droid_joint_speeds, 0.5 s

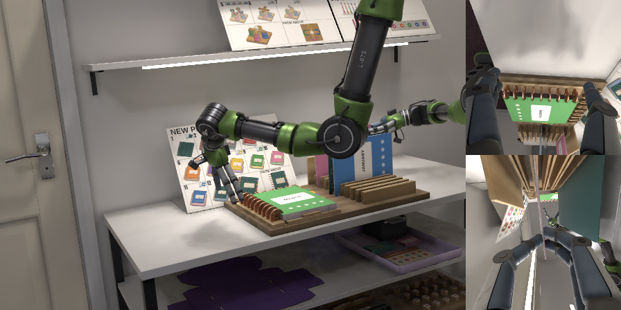R joints 20 18 64 -97 71 -13, 599 -168 963, -4 98 -21, -100 -4 0, 0, tips 0 -7 144, 12 6 145, -12 6 146. L joints 39 10 93 34 -79 142, 495 445 893, -2 -21 -98, 100 -6 0, 126, tips 0 75 145, 12 -74 147, -12 -74 146. Torso joints 696. Base. Camera -796 1016 1295, 89 -41 -21, -43 -90 -8

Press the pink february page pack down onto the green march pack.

[-0.06, -0.06, 0.71, -0.21, 0.06, 0.69, 1.00, 0.000, 0.000, 0.002, 0.000, 0.000, 0.000, 0.000, 0.000, 0.000, 0.00, 0.00, 0.00, 0.00, 0.00, 0.00, 0.00, 0.000, 0.000, 0.000, 0.000, 0.000, 0.000, 0.000, 0.000, 0.000, 0.000, 0.000, 0.000, 0.000]
